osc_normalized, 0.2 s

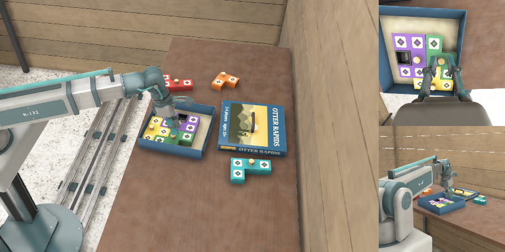R 653 216 97, 30 0 -95, -2 -100 0, 24. Camera 848 -715 1072, -11 69 -71, 99 16 1

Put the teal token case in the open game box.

[0.250, -0.074, 0.037, -0.005, -0.006, 0.014, 0.24]
